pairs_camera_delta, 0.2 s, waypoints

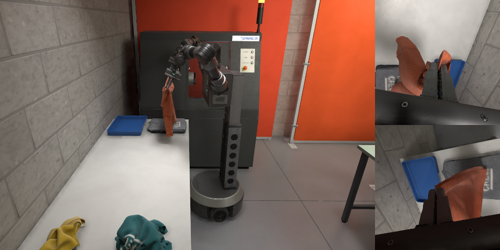R -158 -501 2330, -43 83 35, 90 40 17, 2. L -142 -271 1788, -43 83 35, -90 -39 -17, 4. Base. Camera 934, 1 -92 -39

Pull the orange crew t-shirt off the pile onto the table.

R: position x=+0 y=-4 z=-2 rotation rx=+0.0 ry=+0.1 rz=+0.1 grip=-2 | L: position x=+0 y=-5 z=-2 rotation rx=+0.0 ry=-0.2 rz=+0.0 grip=-3 | base forward=+0 left=+0 turn_left=+0.0
